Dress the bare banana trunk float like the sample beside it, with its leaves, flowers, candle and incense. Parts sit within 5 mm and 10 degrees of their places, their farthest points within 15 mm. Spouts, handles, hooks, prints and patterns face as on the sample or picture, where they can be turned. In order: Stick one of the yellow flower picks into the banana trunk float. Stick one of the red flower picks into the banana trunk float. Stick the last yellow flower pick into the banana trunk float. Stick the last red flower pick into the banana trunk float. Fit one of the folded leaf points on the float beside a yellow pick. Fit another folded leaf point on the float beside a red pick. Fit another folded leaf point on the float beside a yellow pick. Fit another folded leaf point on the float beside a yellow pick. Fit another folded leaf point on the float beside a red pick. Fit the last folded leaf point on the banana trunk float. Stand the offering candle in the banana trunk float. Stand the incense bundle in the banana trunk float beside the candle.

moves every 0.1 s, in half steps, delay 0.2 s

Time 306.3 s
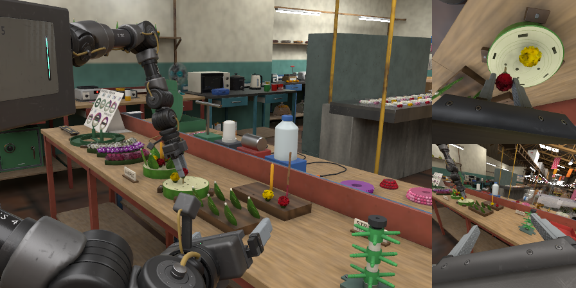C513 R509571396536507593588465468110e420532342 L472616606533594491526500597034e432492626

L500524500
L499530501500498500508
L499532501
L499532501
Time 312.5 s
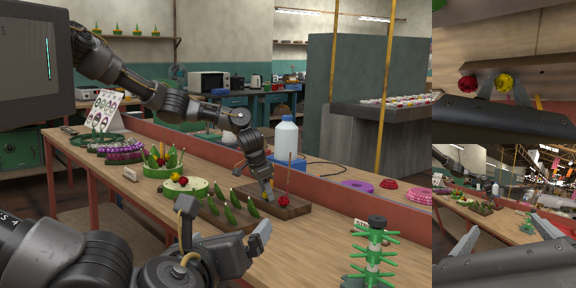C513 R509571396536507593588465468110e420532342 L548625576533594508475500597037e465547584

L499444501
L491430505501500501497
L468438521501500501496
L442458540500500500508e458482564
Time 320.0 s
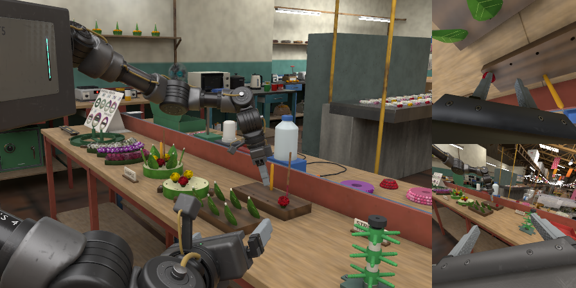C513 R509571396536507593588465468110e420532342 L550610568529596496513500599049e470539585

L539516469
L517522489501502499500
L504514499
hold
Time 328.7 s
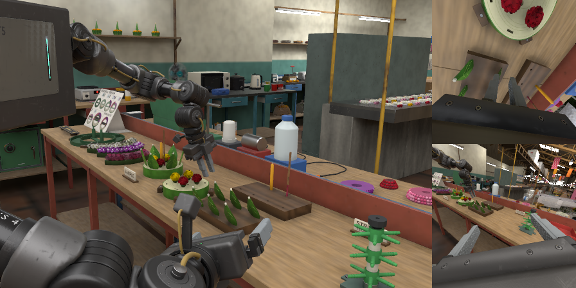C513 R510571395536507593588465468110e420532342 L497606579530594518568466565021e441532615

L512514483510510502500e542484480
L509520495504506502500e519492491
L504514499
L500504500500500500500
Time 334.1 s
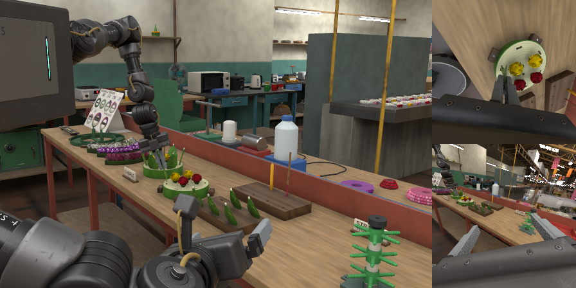C513 R509571396536507593588465468110e420532342 L452612614529596503595471510005e417487630

L500526500
L500530500
L500532500
L500522500
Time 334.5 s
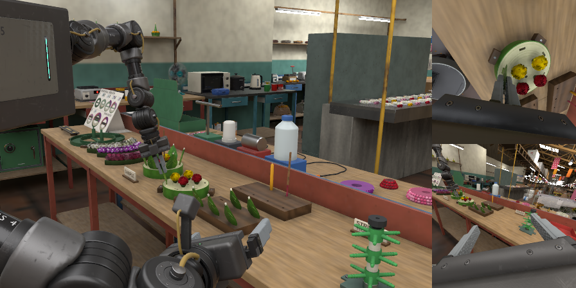C513 R509571395536507593588465468110e420532342 L451617614530595504595470510005e419491630

hold
L499504499
L500498500
hold
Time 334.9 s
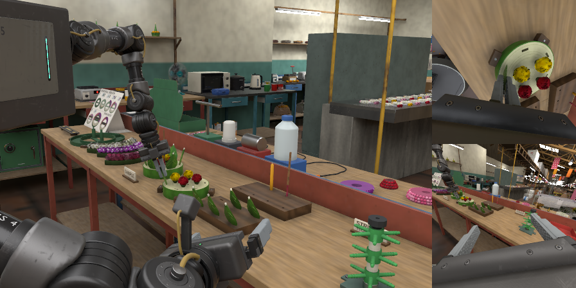C513 R509571395536507593588465468110e420532342 L452619614530595504595470510005e420492630

hold
L499498499
hold
L499498499500500500512
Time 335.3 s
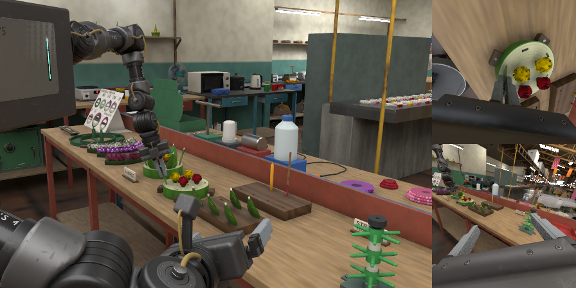C513 R509571396536507593588465468110e420532342 L452619614529596503595471510005e420492630

hold
hold
hold
L500498500
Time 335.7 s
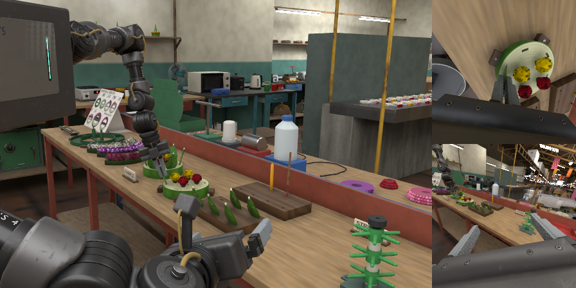C513 R509571396536507593588465468110e420532342 L452619614529596503595471510017e420492630

L496486501
L492470500
L485446498
L482430489500498500504
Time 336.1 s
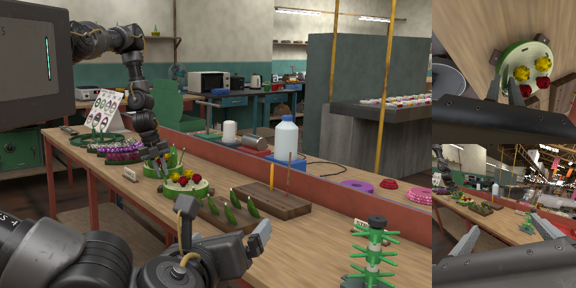C513 R509571396536507593588465468110e420532342 L451616614529596503595471510017e418489630

L500440465500490500500
L525460439501484499500
L544484424501480499500
L554500420501476499500
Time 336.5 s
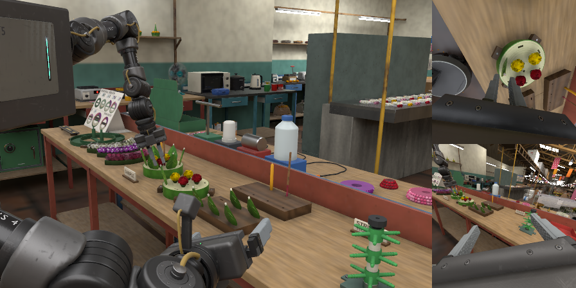C513 R509571396536507593588465468110e420532342 L450604609529596505594470515021e415480629

L557508417501476499500
L555508416500476497500
L551506417502476496500
L550504421503476497500
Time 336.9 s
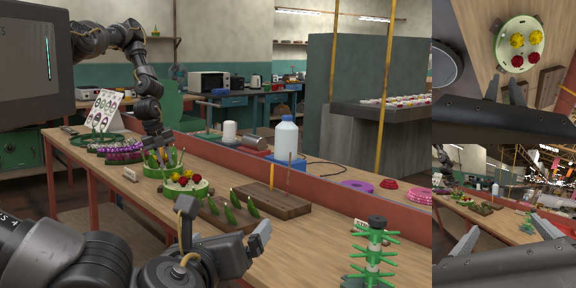C513 R509571396536507593588465468110e420532342 L461604591529595511590469530021e426496628

L543502435503480497500e588602451
L534502452503486497500e575568452
L527504459503488497500e574544450
L523506460501488499500e580520445
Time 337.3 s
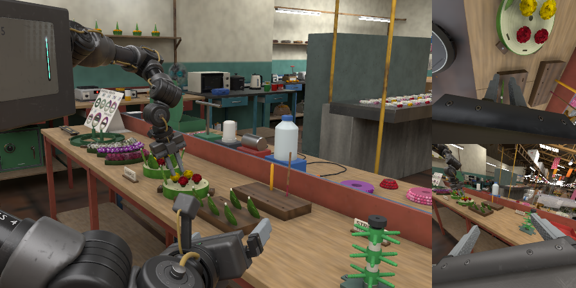C513 R509571396536507593588465468110e420532342 L471604575530594516583466543021e443517619

L529506454501486499500e599494436
L533506453503486497500e605480425
L534506460503486497500e586478428
R501500499 L525516477501490499500e550486454
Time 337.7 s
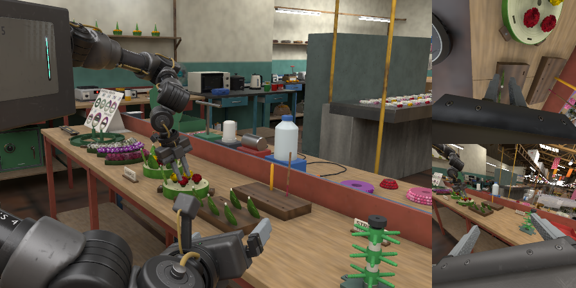C513 R509571396536507593588465468110e420532342 L477605566530593519578464551021e462517606

L514520492e521494478
L504512502e506496495
hold
hold
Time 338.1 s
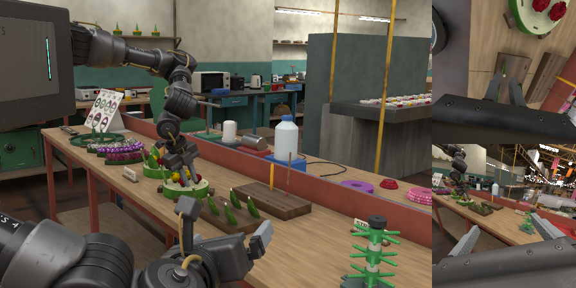C513 R510571395536507593588465468110e420532342 L482608561530593522575463554021e469515599

hold
hold
hold
L497500500
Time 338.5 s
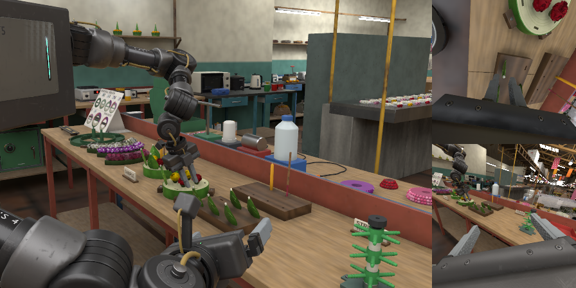C513 R509571396536507593588465468110e420532342 L482608561530593522575463554021e469515599

hold
hold
hold
L503514503
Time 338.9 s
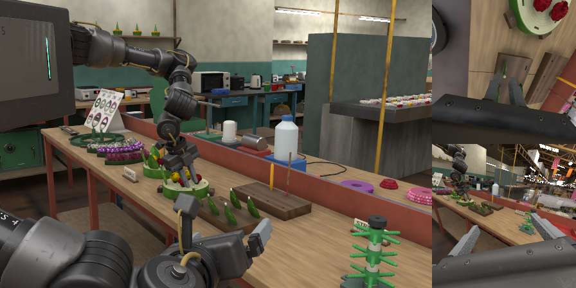C513 R509571396536507593588465468110e420532342 L482608561530593522575463555021e469515599

L508528509e493508504
L514540512e490512504
L517546512499500499497e486516508
L514542512
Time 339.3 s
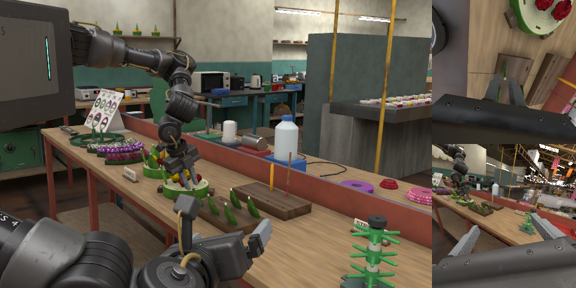C513 R509571396536507593588465468110e420532342 L483613562530593522575463554021e468517600

L511532509
L506514503
L500504500500500500497
hold
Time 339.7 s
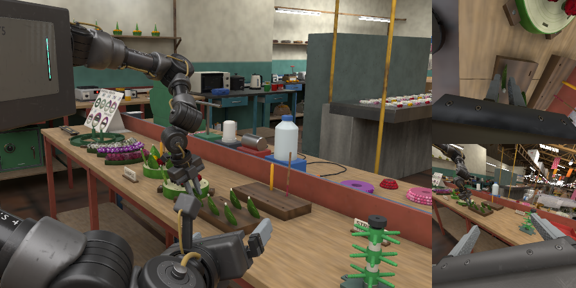C513 R509571396536507593588465468110e420532342 L486621565530593522575463555018e466520601

L500500500
L500500500500500500497
hold
L500498500500500500497
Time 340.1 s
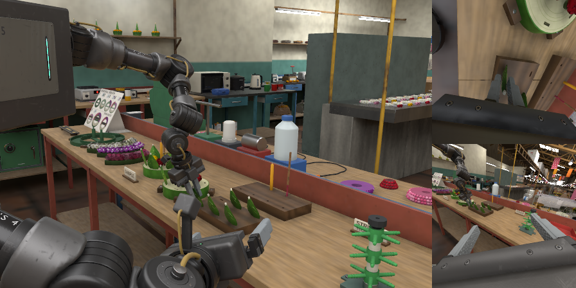C513 R509571396536507593588465468110e420532342 L486621565530593522575463555012e466520601

hold
L500500500500500500497
hold
L500498500
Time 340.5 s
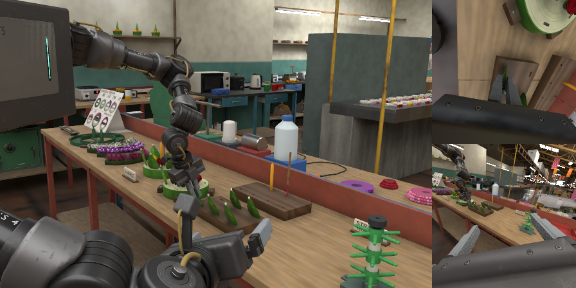C513 R509571396536507593588465468110e420532342 L486621565530593522575463555007e466520601

L499484499
L496466498
L493444498
L490430504500496500500e507458504
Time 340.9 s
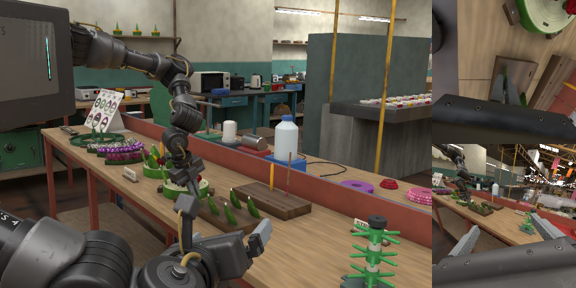C513 R509571396536507593588465468110e420532342 L486618564530593522575463555006e466518602

L476440527499486501507e494448522
L463460554496474504500
L452480572493468504500
L449494580493466504500
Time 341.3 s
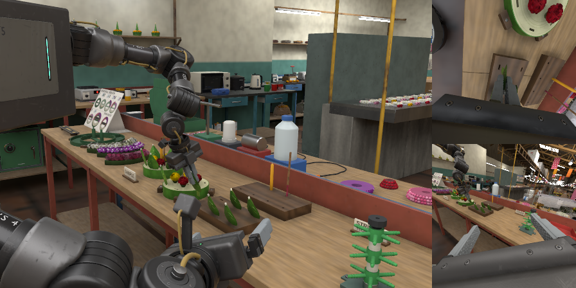C513 R509571395536507593588465468110e420532342 L482606568528593523571464560005e463509607

L447500582496464504500
L449500580497464506500
L455504572498466504500
L458510564497470503500
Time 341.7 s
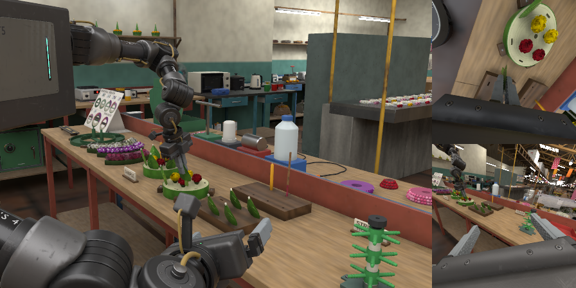C513 R509571396536507593588465468110e420532342 L471604585519595525554469578005e445505620

L473522541499480501500
L487528521
L496520507
L501506501500500500500
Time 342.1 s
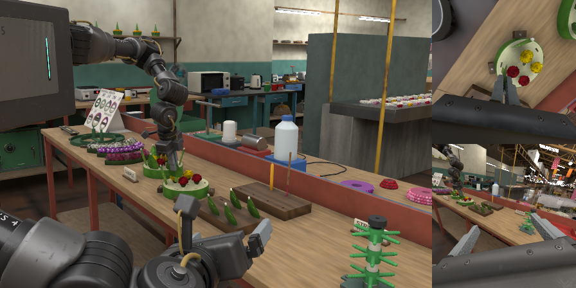C513 R509571396536507593588465468110e420532342 L464608597512596526539471587005e437504624

L501500499
hold
hold
L501510501
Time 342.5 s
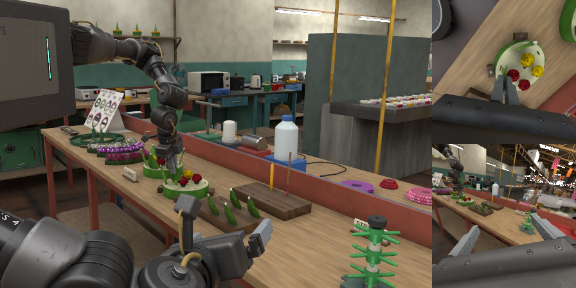C513 R509571396536507593588465468110e420532342 L464609597512596526539471588005e437505624

L503520500
L503522500
L501520499
L499522499
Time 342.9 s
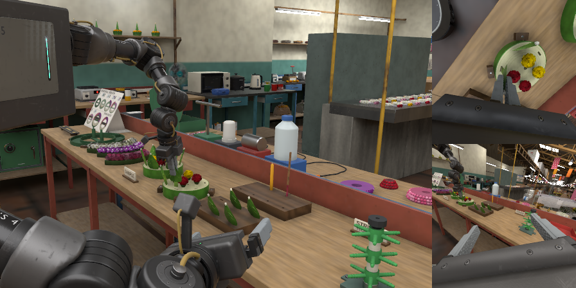C513 R509571396536507593588465468110e420532342 L464612597512596527539471588005e438506623

L497526500
L500530500
L501532501
L501522501
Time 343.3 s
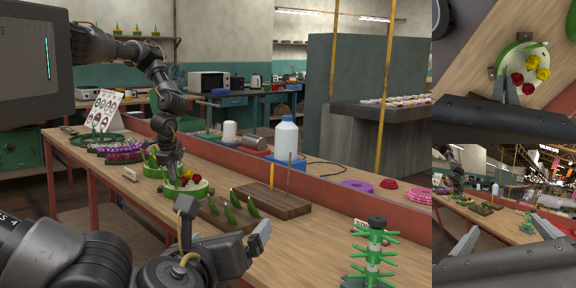C513 R509571395536507593588465468110e420532342 L464617597513595527538470587005e441508622

hold
L499504501
L499498501
L500496500
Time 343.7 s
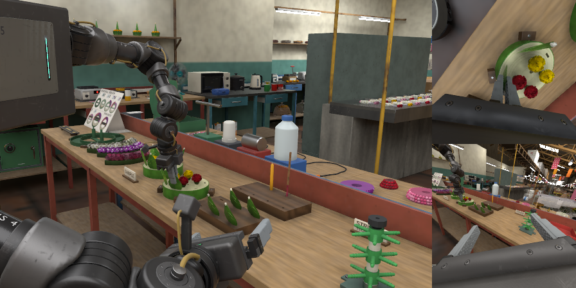C513 R509571395536507593588465468110e420532342 L464619597513595528539470587006e441508622

hold
hold
hold
L499498499500500500511
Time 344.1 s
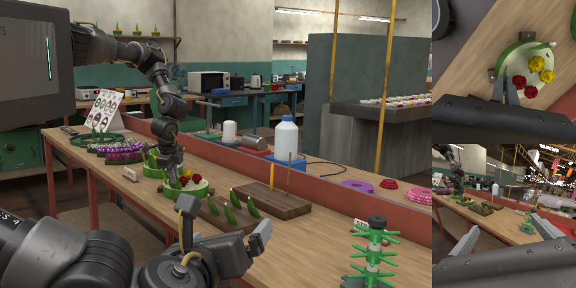C513 R509571396536507593588465468110e420532342 L464619597512596526539471588005e441508622

hold
hold
hold
L499490499
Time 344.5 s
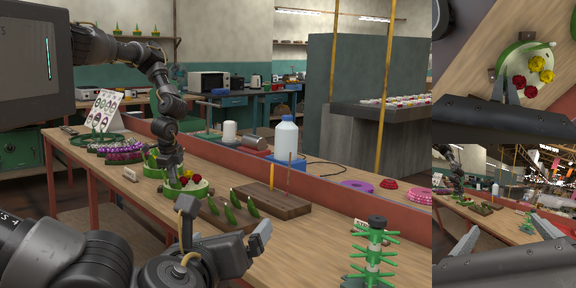C513 R509571396536507593588465468110e420532342 L464618597512596526539471588016e440508622

L497476494
L496454484
L495428474500502500500
L516430461501508499505
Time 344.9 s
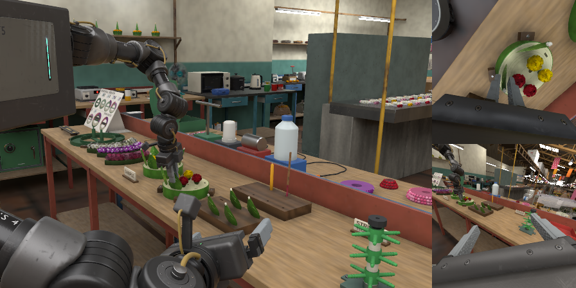C513 R509571396536507593588465468110e420532342 L464615596512596526539471588016e439506623

L551456447501516499500
L580484434504524499500e589508452
L592500431504526499500e594508443
L595504431503528497500e583508437
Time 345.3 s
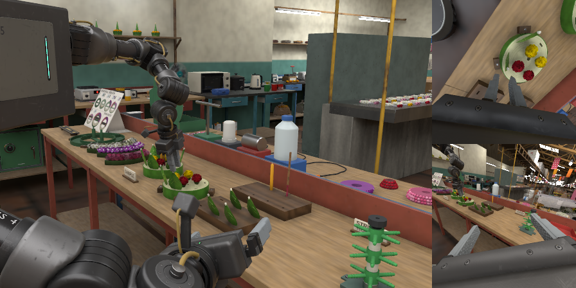C513 R509571396536507593588465468110e420532342 L470603587515596525546470584021e449506618

L589504434503528497500
L587504432504528496500
L589506434504526496500
L587506435504526496500
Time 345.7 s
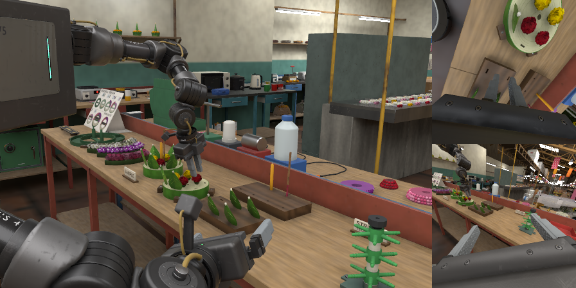C513 R510571396536507593588465468110e420532342 L491604572522595524562467572021e466508604

L586506437504526496500e549504441
L570512452504520496500e539504450
L543520479503510497500
L519520496500504497500
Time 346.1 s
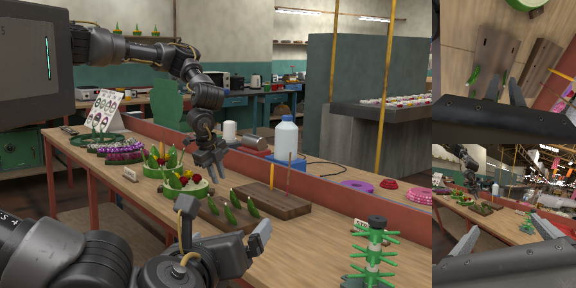C513 R510571396536507593588465468110e420532342 L509605558529593523573463557021e476510592

L504510502499502499500
L500502503
hold
hold
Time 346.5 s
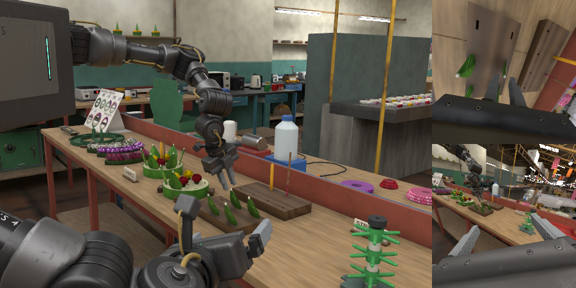C513 R509571396536507593588465468110e420532342 L513608557530593522575462554021e477511590

L504512502
L508528506
L514540512
L516546515500500500497
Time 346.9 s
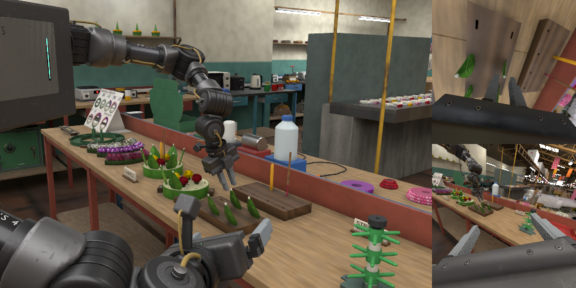C513 R509571395536507593588465468110e420532342 L514610557530593522575462554021e477513590

L514542512
L510532507
L506516503499500499497
hold
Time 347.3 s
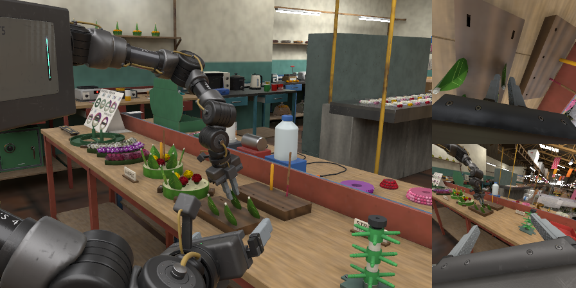C513 R509571396536507593588465468110e420532342 L517619560530593522575462555018e476518589

L500500500500500500497
hold
L501500499500500500497
hold
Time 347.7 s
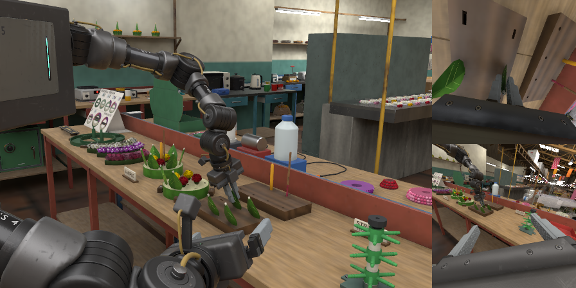C513 R509571396536507593588465468110e420532342 L518621560530593522575462555012e476518589

L500498500500500500497
hold
hold
L500498500
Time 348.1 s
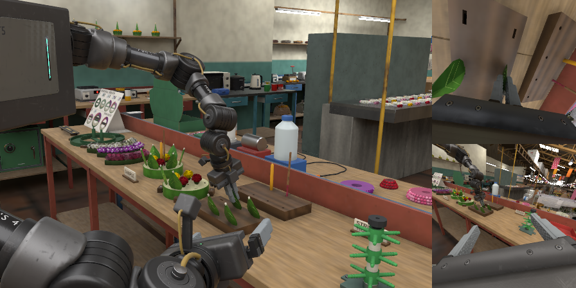C513 R509571396536507593588465468110e420532342 L518621560530593522575463555007e476518589

L499484499
L499464499
L493442498e501462513
L489424500500502500500
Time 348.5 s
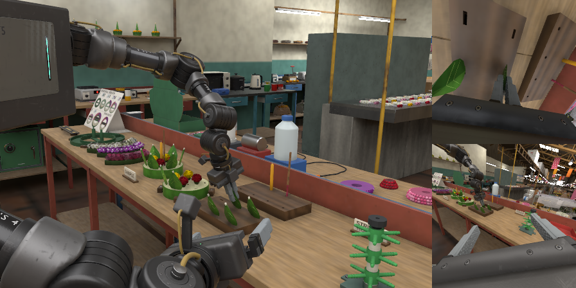C513 R509571396536507593588465468110e420532342 L518618559530593522575463555006e476516590

L480418513500510503500
L471426530501520507500
L454452556501532510500
L441482577500544511500
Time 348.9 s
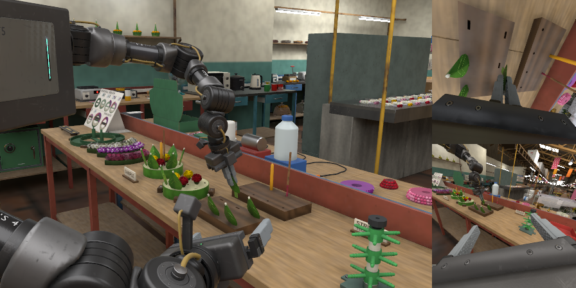C513 R509571395536507593588465468110e420532342 L515602561530593520578463551005e472506598

L436496587500550511500
L434500588500552511500
L436500584498550510500
L436500584498552507500
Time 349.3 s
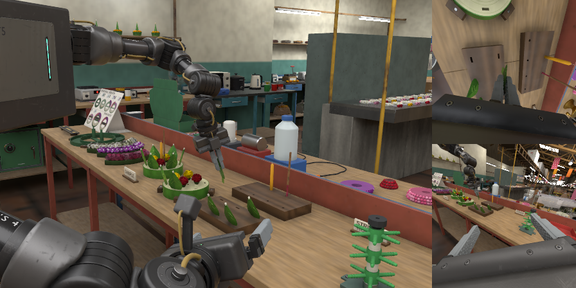C513 R509571396536507593588465468110e420532342 L502598577528595511593470522005e450503617

L436498584497552506500
L435500585497552506500
L435500585497554503500
Re500500500 L436500587499554501500e403492519
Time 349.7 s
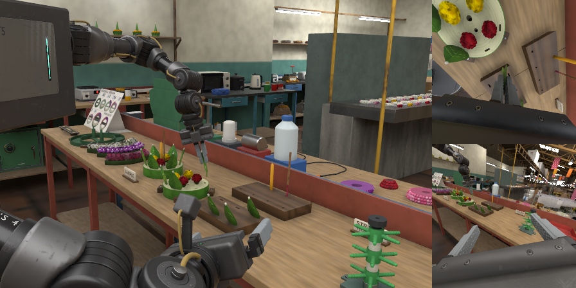C513 R509571396536507593588465468110e420532342 L488598596524597499596476486005e425500629

L437498585497552500500
L435500585496552498500
L435500585497552497500
L438504583496552496500
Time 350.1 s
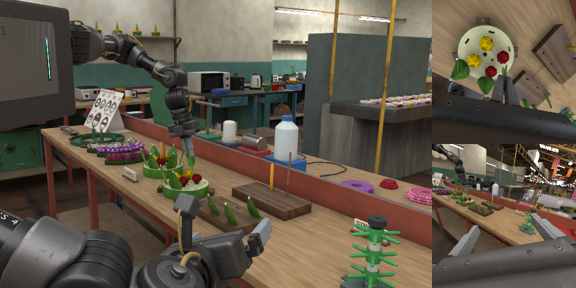C513 R509571396536507593588465468110e420532342 L474598615521597488583476450005e406498632

L449526569496544496500e487500501
L463550551497532497500
L481554529500518497500
L494542511
